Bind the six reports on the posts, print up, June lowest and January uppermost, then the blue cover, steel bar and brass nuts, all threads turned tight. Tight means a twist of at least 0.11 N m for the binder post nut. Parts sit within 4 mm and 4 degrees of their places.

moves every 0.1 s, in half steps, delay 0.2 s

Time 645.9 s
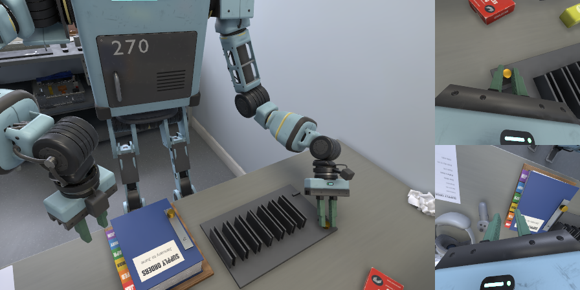C537 R441622332500600499549500587030e367556349 L582654367503570429400501497018e532615467

L468446490498512501500
L435446479495522503500
L407452472495530503500
L390460471496534502500
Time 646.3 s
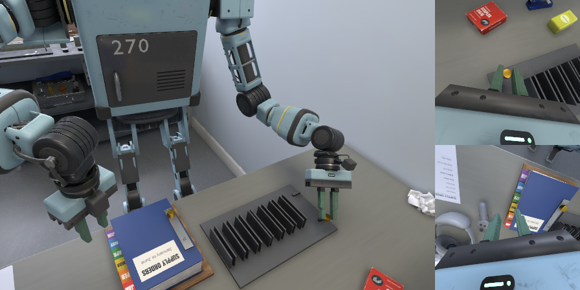C537 R441622332500600499549500587030e367556349 L575644365497569428400500505018e533614468

L382470473498534501500
L382482476501532502500e482506491
L382492476501528502500e480504488
L382496476501528502500
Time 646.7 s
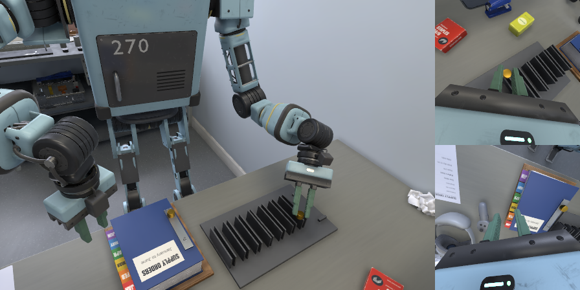C537 R441622332500600499549500587030e367556349 L547637359476568431405500532018e529616466

L382500476500526500500
L380504477502526499500
L381504479502524499500
L382504478502524499500
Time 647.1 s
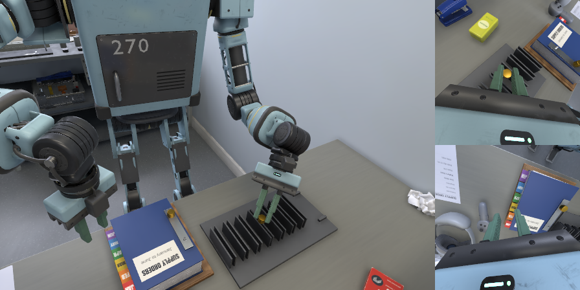C537 R441622332500600499549500587030e367556349 L524637354465569436412499548018e522617462

L389506481502522499500
L399504483502520499500
L417504487502516499500e480498479
L438502489500512500500
